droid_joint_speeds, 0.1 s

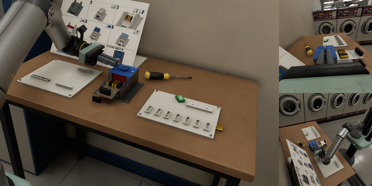R joints -15 64 9 66 -77 103 -46, 659 -1 89, 0 -99 -15, -100 0 0, 8. Torso joints 478. Camera -150 -404 513, 80 29 -52, 38 -92 7

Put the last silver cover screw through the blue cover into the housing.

[0.00, -0.02, 0.00, 0.03, 0.01, 0.00, 0.02, 1.00, 0.000]
